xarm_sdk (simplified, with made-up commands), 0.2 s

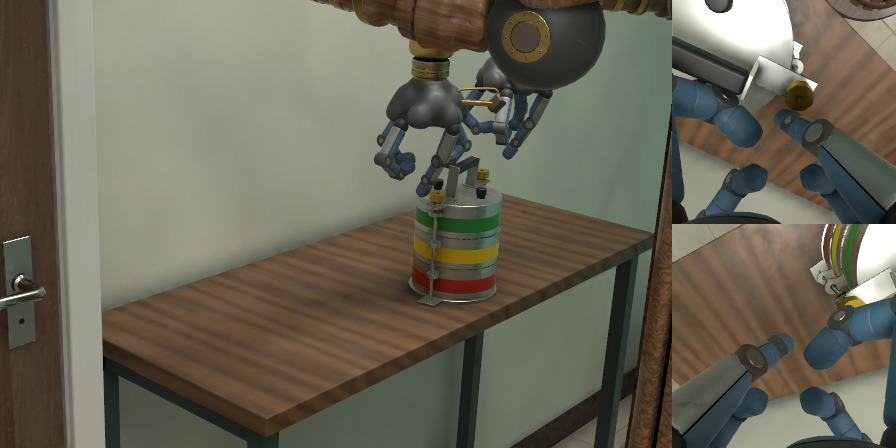R 472 -380 219, 0 0 -100, 95 33 0, 14, tips 0 0 179, 34 0 132, 0 34 132, -35 0 132. L 481 -129 199, 0 0 -100, -99 17 0, 15, tips 0 0 179, 34 -2 132, 0 -34 132, -34 0 132. Camera -506 1327 711, 59 -74 -32, -77 -63 4
right.set_servo_cartesian([472.1, -380.0, 218.5, -180.0, -0.1, 109.0])
right.set_gripper_position(61)
right.move_thumb(0.0, 0.2, 178.7)
right.move_index(34.4, -0.1, 132.1)
right.move_middle(0.1, 33.9, 132.5)
right.move_ring(-34.6, 0.2, 132.4)
left.set_servo_cartesian([481.1, -129.1, 199.1, -179.8, 0.1, -99.6])
left.set_gripper_position(64)
left.move_thumb(0.0, -0.1, 178.6)
left.move_index(34.3, -1.7, 131.7)
left.move_middle(0.1, -34.5, 131.8)
left.move_ring(-34.3, -0.3, 131.9)

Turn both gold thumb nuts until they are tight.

right.set_servo_cartesian([472.9, -379.3, 218.3, -180.0, 0.3, 126.1])
right.move_index(34.5, -0.1, 132.2)
right.move_middle(0.1, 34.0, 133.0)
right.move_ring(-34.9, 0.2, 132.9)
left.set_servo_cartesian([480.5, -126.8, 198.1, -179.9, 0.1, -122.6])
left.set_gripper_position(65)
left.move_index(34.7, 0.1, 132.5)
left.move_middle(0.1, -34.2, 132.0)
left.move_ring(-34.6, 0.1, 132.0)
